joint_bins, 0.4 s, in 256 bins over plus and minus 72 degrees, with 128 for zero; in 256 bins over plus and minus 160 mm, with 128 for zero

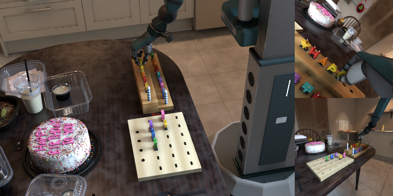R joints -88 45 113 -17 -2, 67 555 92, 2 3 -100, 1 100 3, 0, tips 15 36 125, 16 58 126, 7 44 72. Torso joints 664. Base. Camera -1293 704 1016, 77 -9 -63, -17 -98 -6

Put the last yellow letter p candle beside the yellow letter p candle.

128 131 127 125 128 0 128 128 128 128 128 128 128 128 128 128 128 128 128
